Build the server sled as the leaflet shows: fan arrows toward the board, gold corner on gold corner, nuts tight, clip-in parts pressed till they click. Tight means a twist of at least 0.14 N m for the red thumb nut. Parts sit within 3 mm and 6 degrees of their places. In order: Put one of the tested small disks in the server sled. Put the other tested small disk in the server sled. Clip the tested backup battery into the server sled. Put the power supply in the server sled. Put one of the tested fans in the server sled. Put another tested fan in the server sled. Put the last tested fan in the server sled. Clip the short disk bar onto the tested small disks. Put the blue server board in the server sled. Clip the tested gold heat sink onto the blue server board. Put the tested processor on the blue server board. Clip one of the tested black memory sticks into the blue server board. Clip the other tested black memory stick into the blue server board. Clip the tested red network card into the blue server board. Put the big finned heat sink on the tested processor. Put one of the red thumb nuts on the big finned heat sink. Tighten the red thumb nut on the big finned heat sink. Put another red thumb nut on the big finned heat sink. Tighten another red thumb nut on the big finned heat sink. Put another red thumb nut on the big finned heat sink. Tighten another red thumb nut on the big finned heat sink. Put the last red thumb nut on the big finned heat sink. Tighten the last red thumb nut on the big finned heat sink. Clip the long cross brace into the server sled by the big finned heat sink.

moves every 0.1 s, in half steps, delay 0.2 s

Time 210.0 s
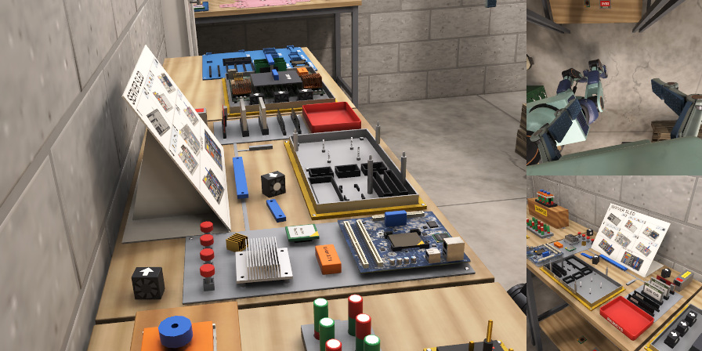C523 R634549595500600500466500594138e720476573

hold
B501499500
B503496498
B505492496
B508488494
B511484493
B514480491
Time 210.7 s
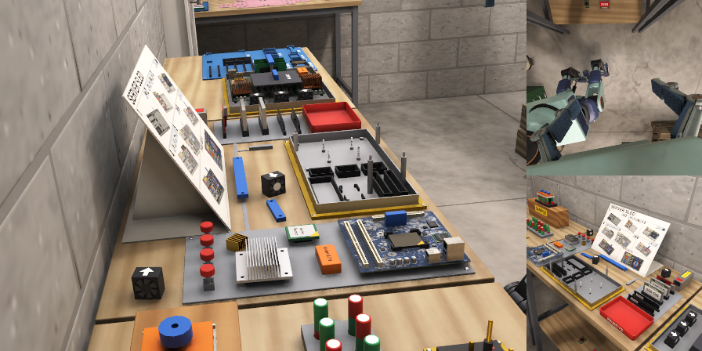C523 R634549595500600500466500594138e719476574

B516476490
B517473488
B519471487
B521468486
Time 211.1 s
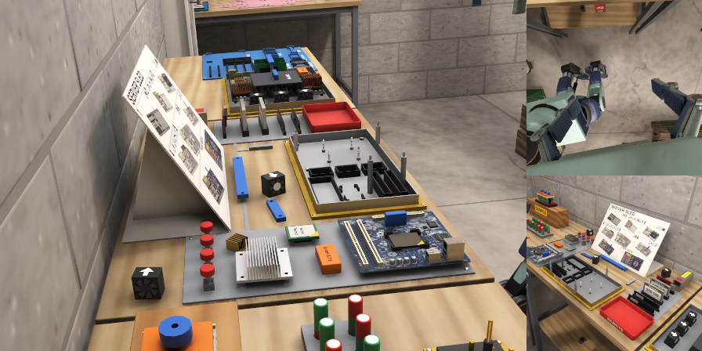C523 R628549602500600500468500595138e711476579

B523466485
B523464484
B524463484
B525462483
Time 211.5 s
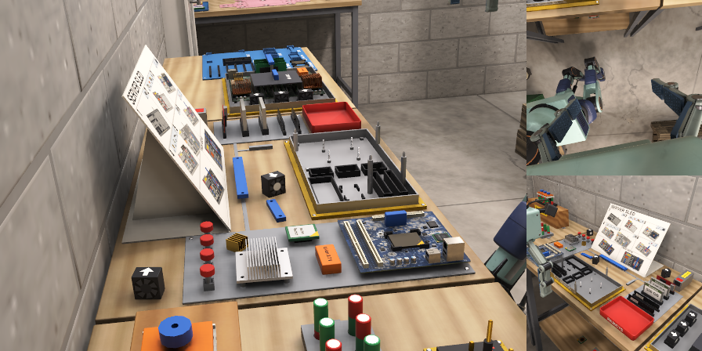C523 R616549616500600500473500596138e700476588

B526461483
B526461483
B525462483
B524463483
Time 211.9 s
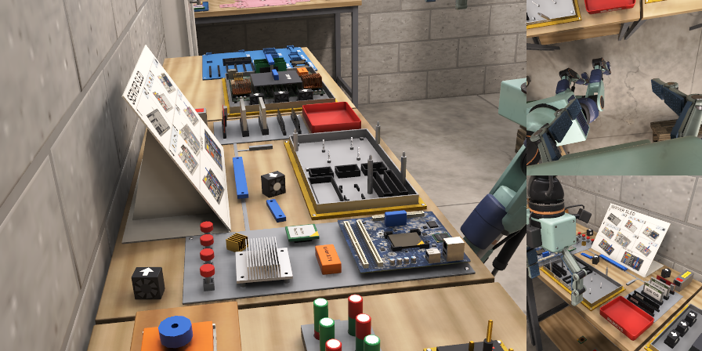C523 R607549630500600500477500597138e687476600

B523464484
B523466485
B522467486
B519470487
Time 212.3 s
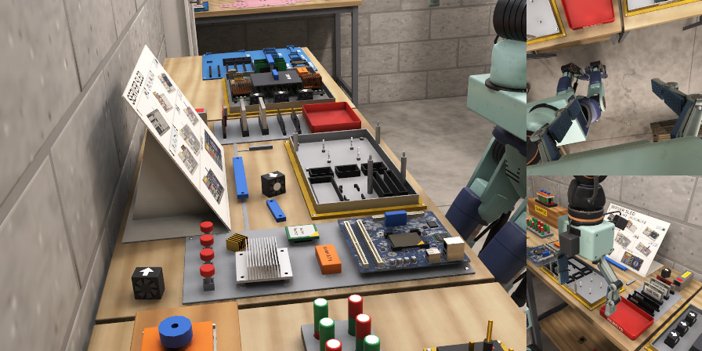C523 R595549648500600500483500598138e675476612

B517473488
B516476489
B514480491
B511484493
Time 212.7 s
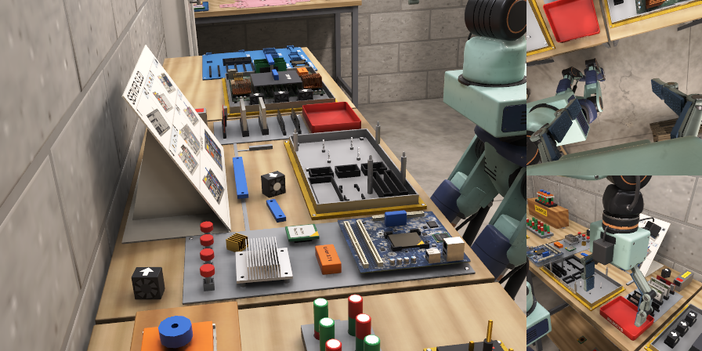C523 R587549662500600500487500599138e665476622

B508487494
B506491496
B504495498
hold
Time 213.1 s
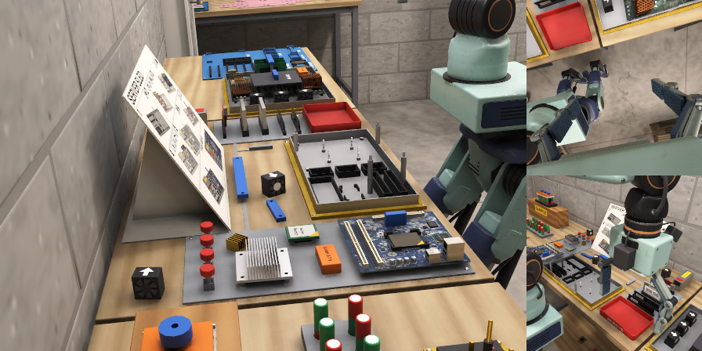C523 R582549669500600500489500599138e660476628

hold
hold
hold
hold
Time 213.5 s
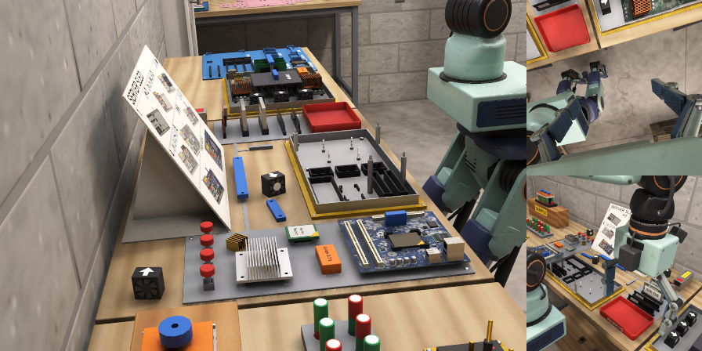C523 R581549671500600500489500599138e659476629

hold
R496498500
R487492501504500500500e492490491
R478488501508502503500e483482481
R470484500511502504500e477478473
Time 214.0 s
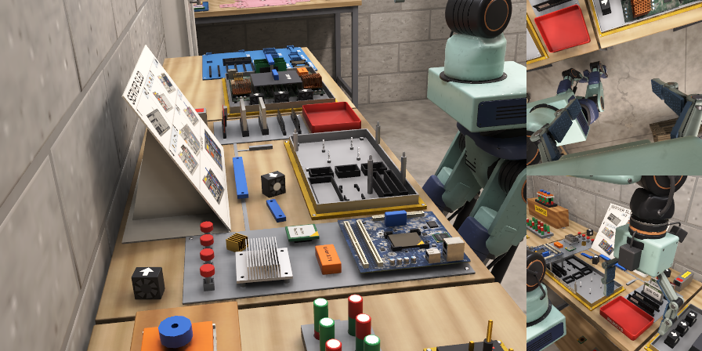C523 R581549671500600500489500599138e659476629

R459482501513500505500e467474469
R447478499515500504500e458470464
R437478497517500504500e449466459
R430480494519500505500e440466454
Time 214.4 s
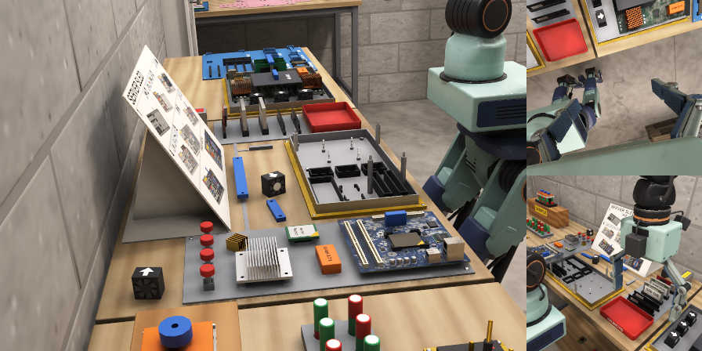C523 R573545671497600509490491599138e654471624

R420484492519500505500e433466451
R412488484518498505500e424470452
R403494479515498504500e416476454
R398504473512498503500e408480455
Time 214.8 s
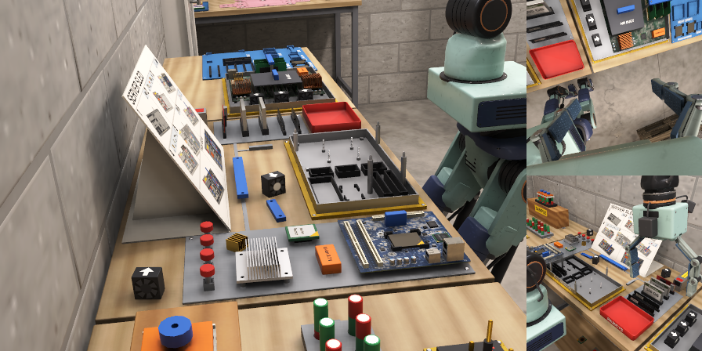C523 R557541669494597523491477597138e640464614

R392518464510496502500e402488460
R390532454506496499500e396494467
R392548447502496499500e395502474
R394564442497496499500e394510483
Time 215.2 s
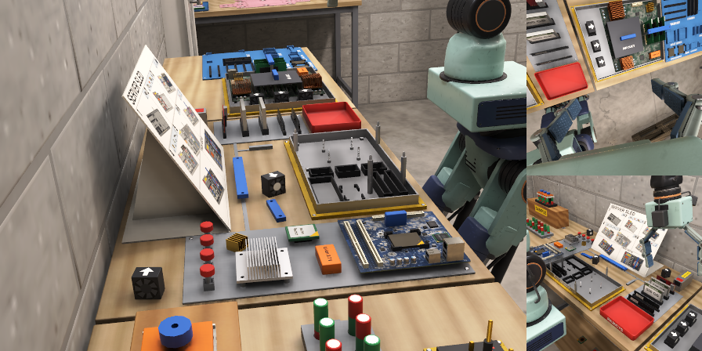C523 R534544662493595531489469594138e620459604

R403578438493496499500e398518492
R413590436488498497500e402524502
R421594434484498498500e407528508
R432596436482500499500e419532514
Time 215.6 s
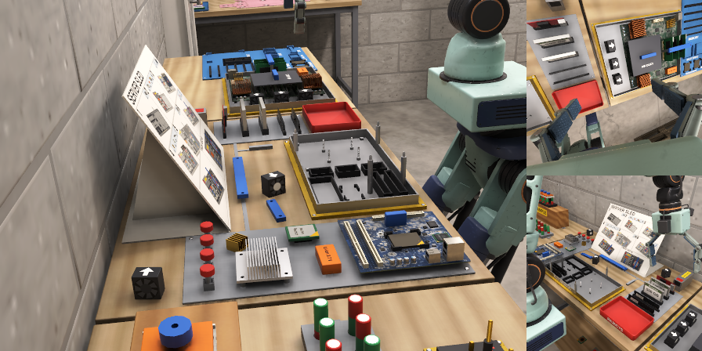C523 R512559649495596528486472595138e596461600

R444594437482500499500e427534519
R454588440482502499500e435534522
R462578443480504500500e444532522
R471568449482504499500e455528522
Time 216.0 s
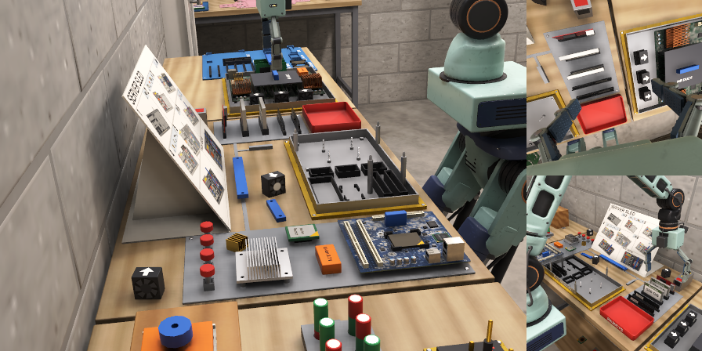C523 R498580635498599515486485598138e576469602

R477554458485502500500e465524520
R485542467487502501500e474520516
R490528476491502500500e485514511
R494512487496502500500
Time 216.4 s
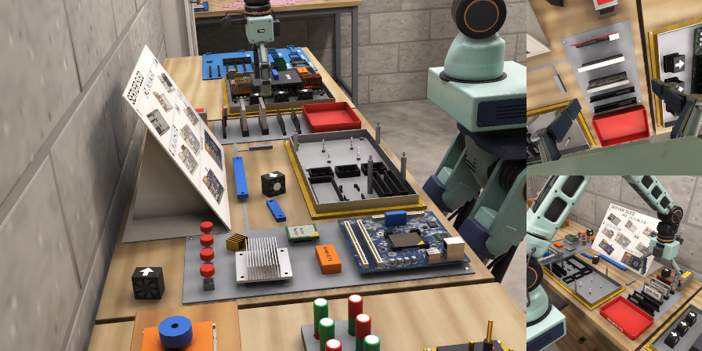C523 R492593625500600504488496599138e565475607

hold
hold
R501500502
hold
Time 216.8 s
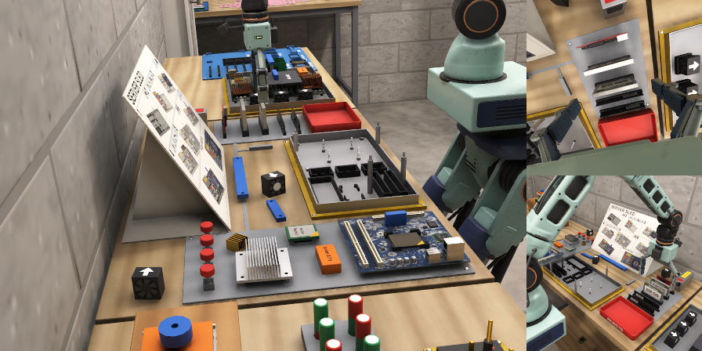C523 R491597622500600500490500599138e563478608

R500504500500500500478
R503516501498498501500
R503528503
R502530504
R500526500
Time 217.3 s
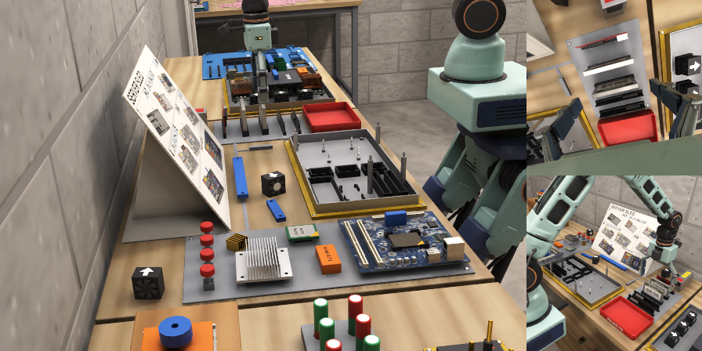C523 R491598622500600500489500599128e562478609

R499522498
R499514498
R500506500
hold
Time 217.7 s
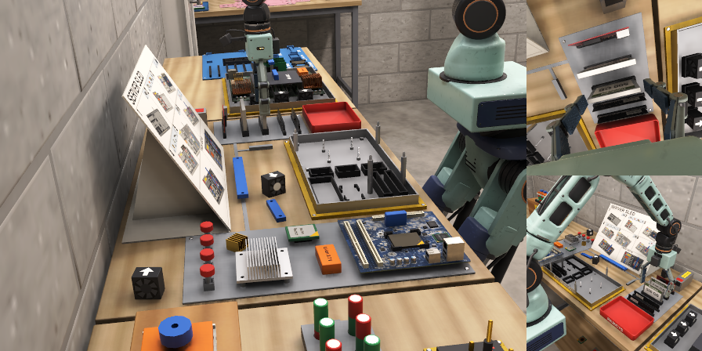C523 R491604623500600499489501599116e560480609

R500500500500500500475
hold
hold
hold
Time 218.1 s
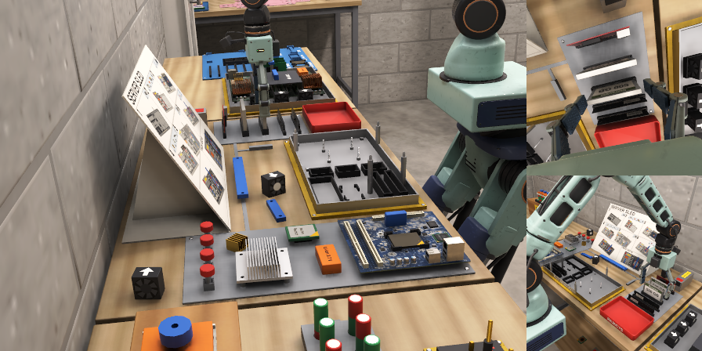C523 R491605623500600499489501599115e560480609

hold
hold
hold
hold
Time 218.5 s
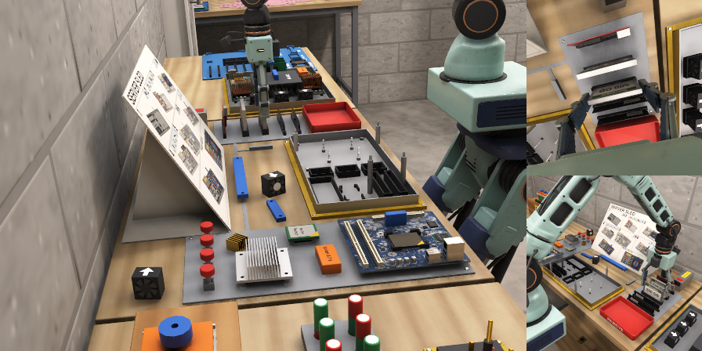C523 R491605622500600499489501599099e560480609

R500488500
R502474499
R503454497
R509442485
R526442454
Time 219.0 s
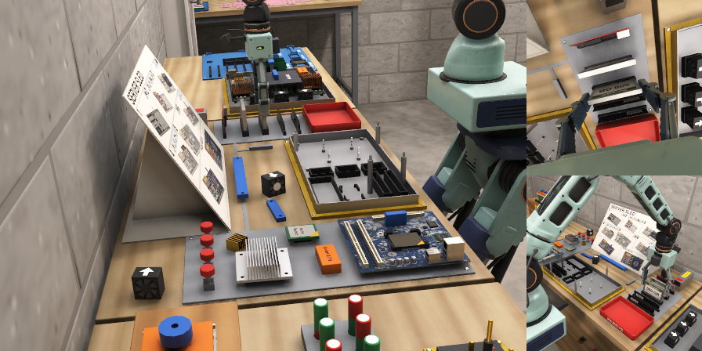C523 R491602622500600499489501599099e561479609

R546454421
R560468404
R569478398
R571486399
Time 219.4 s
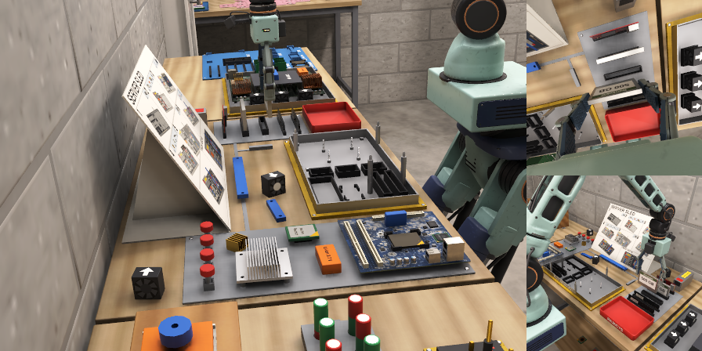C523 R497591613499600499489500599099e570472604

R572492401
R574494400
R573494398
R573494398
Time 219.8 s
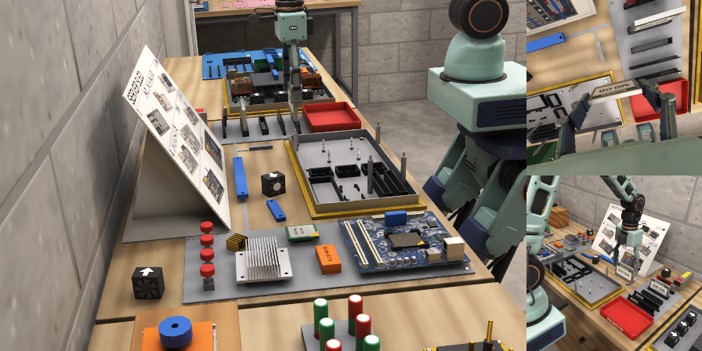C523 R513587591499600500489500599099e584465597

R571496399
R569498398
R566498397
R564498391
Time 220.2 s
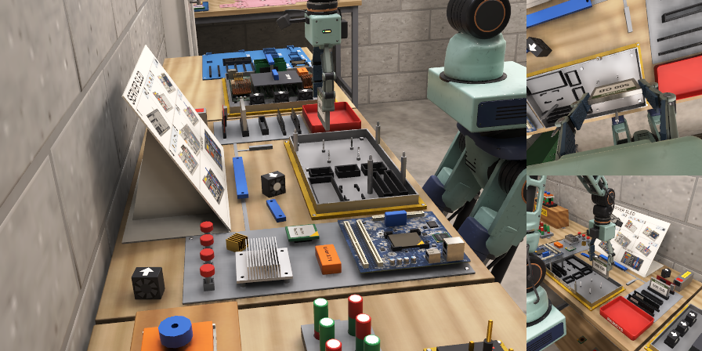C523 R529586569499600500489500599099e595462592

R559502391
R552506390
R544512387
R530522389
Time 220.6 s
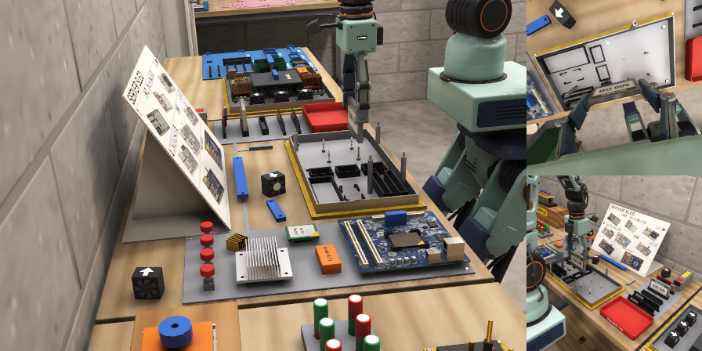C523 R543586546499600500489500599099e598462588

R514534398
R502542429
R495542463
R495526489
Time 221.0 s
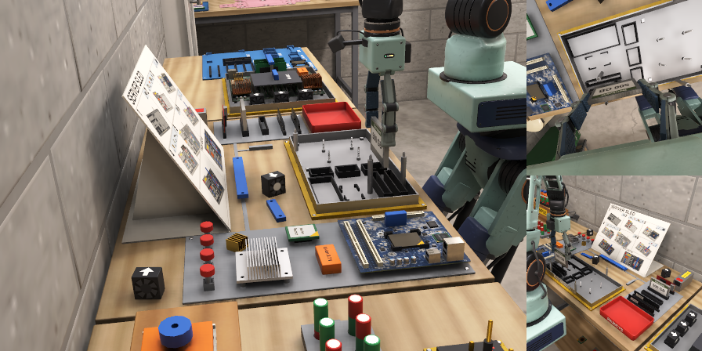C523 R550591522500600500489500599099e590465577

R497508499
hold
hold
hold
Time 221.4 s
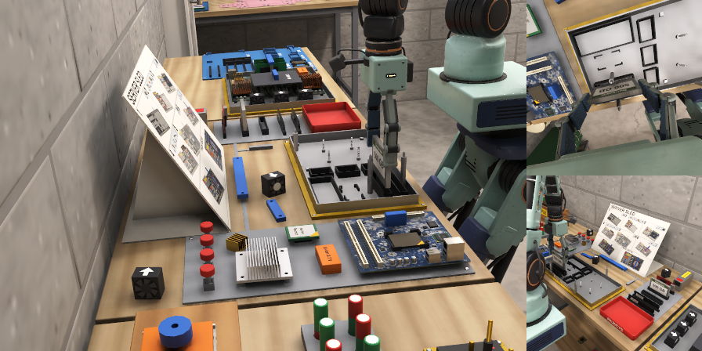C523 R550597517500600499489501599099e585468573

R497504499500502500500
R497510499
R497512499
R500510500
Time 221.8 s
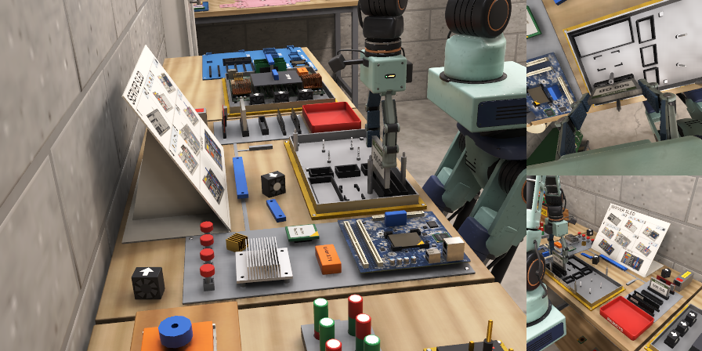C523 R549598517500600499490501600099e585468573

R500510500
R500512500
R500516500
R499516498503500501500
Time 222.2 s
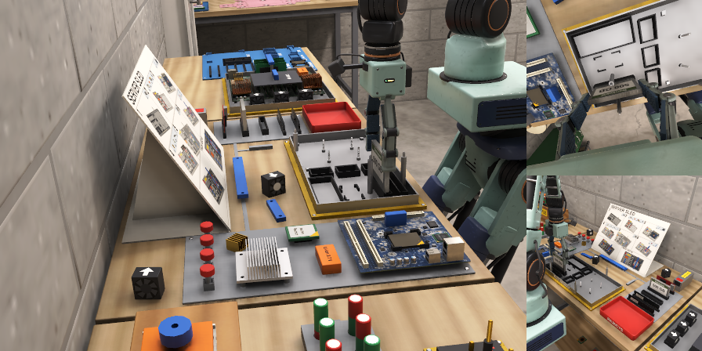C523 R549599517500600499490501599099e584469572

R500510500
R498510501
R498510501
R498510501
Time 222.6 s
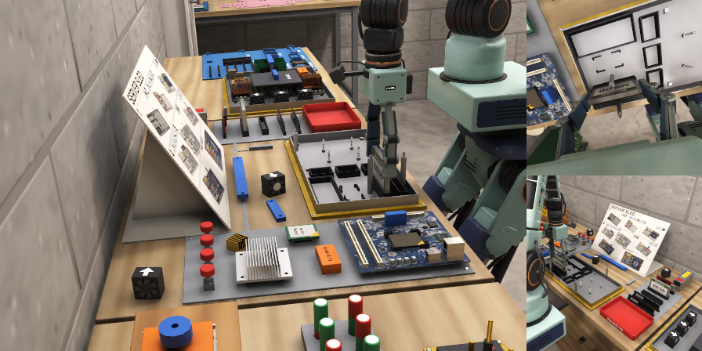C523 R549603517500600500490500599099e583470570

R498510501
hold
hold
R500502500500500500513
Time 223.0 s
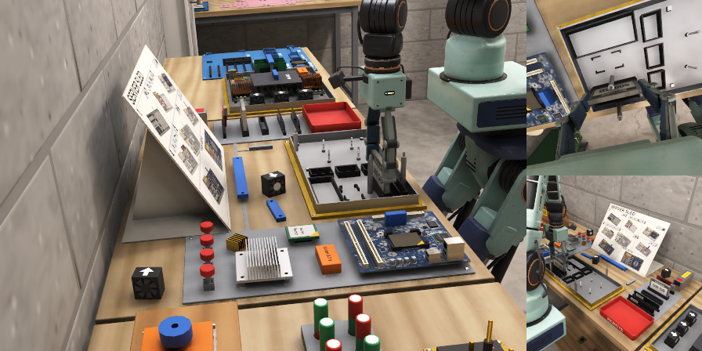C523 R549605517500600499490501599099e582471569

hold
hold
hold
R500494500
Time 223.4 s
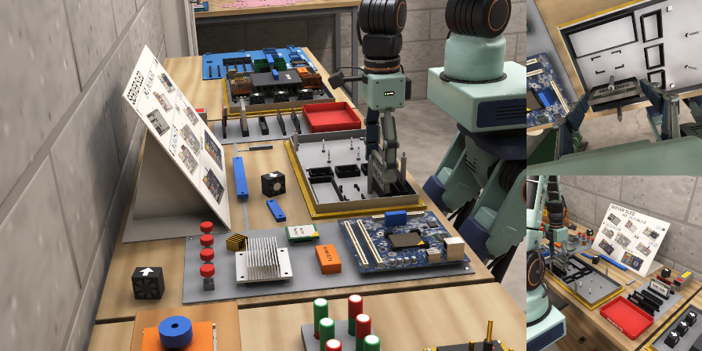C523 R549605517500600499490501599110e581471569

R500478500
R496458506
R487438521
R472432541500500500504
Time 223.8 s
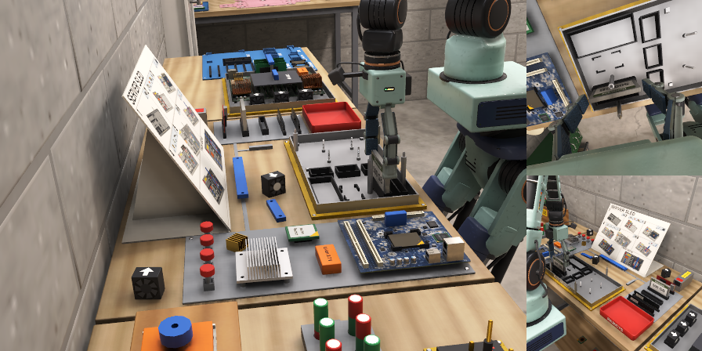C523 R549602517500600499490501599112e582470570

R454446568
R439466590
R433480602
R433492602
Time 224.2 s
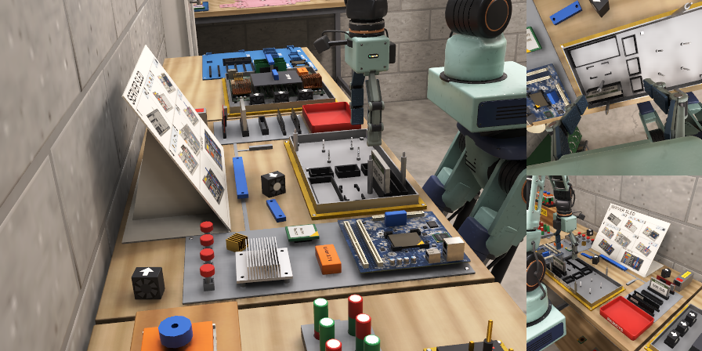C523 R542589529500600499490501599116e588466579

R433498602
R431502602
R431502602
R431500602503502501500
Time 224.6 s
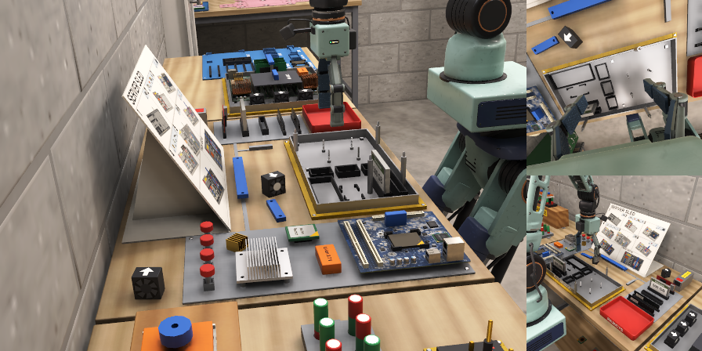C523 R527587551500600499489501599116e588465587

R432496604
R433494602
R433494602
R432494600
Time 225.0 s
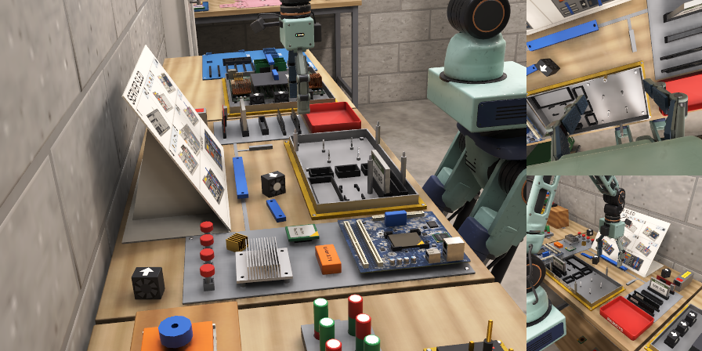C523 R511587573500600499490501600116e582466592

R431498602
R433502602
R431508602
R434514599
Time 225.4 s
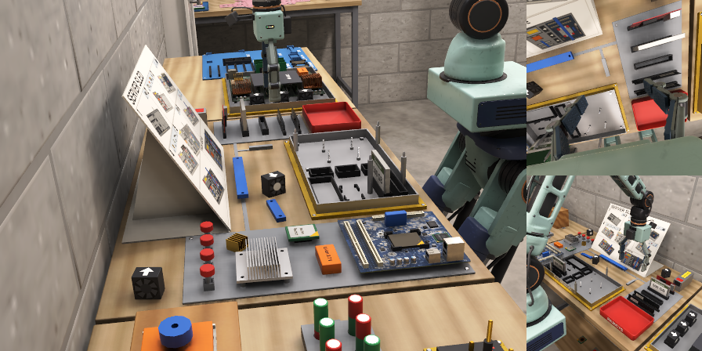C523 R496586595500600499490501599116e573470598

R438526593
R449538577
R465544550
R483540525
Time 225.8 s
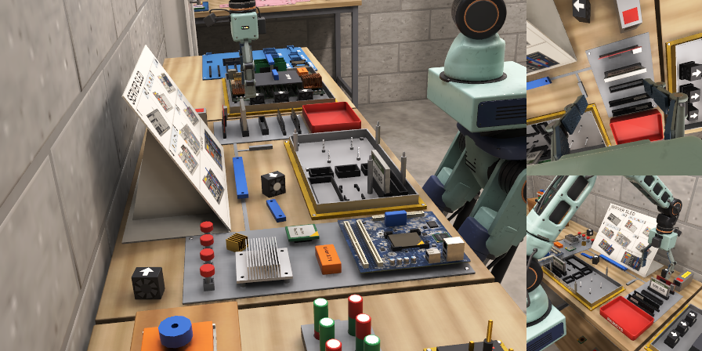C523 R483590616500600499490501600116e561478607

R494522507
R498506501
hold
hold
